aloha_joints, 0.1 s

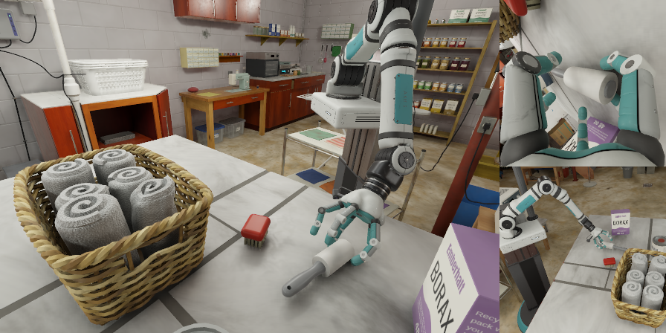R joints -82 55 97 -102 34 33, 291 638 49, 61 41 -68, -70 67 -22, 100, tips 0 -62 147, 52 -17 146, 33 46 147, -33 45 147, -57 -18 147. Torso joints 897. Camera 537 1072 467, -7 -90 -43, -100 7 2
[-1.424, 0.954, 1.690, -1.774, 0.585, 0.573, 0.63, 0.000, -0.062, 0.147, 0.052, -0.017, 0.146, 0.033, 0.046, 0.147, -0.033, 0.045, 0.147, -0.057, -0.018, 0.147, 0.897]

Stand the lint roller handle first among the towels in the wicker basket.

[-1.424, 0.958, 1.689, -1.777, 0.586, 0.577, 0.58, 0.000, -0.058, 0.147, 0.047, -0.016, 0.146, 0.030, 0.042, 0.147, -0.030, 0.041, 0.147, -0.052, -0.016, 0.147, 0.897]
